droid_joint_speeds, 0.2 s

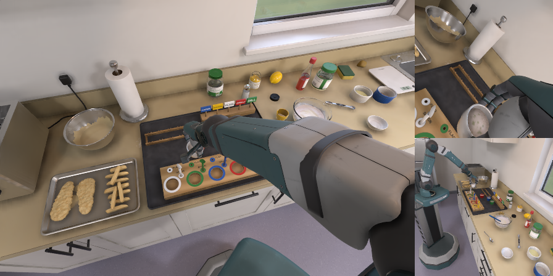R joints -68 13 119 11 0, 242 480 187, 1 0 -100, 37 93 1, 49, tips 15 13 125, 24 77 125, 6 77 125. Torso joints 707. Base. Head 40 55. Camera -4 220 738, 44 37 -82, 64 -77 0

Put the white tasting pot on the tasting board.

[-0.44, -0.02, 0.04, -0.02, -0.04, 0.64, 0.000, 0.000, 0.000, 0.000, 0.000, 0.000, 0.000, 0.000, 0.000, 0.000, 0.000, 0.000, 0.00, 0.00, 0.00]
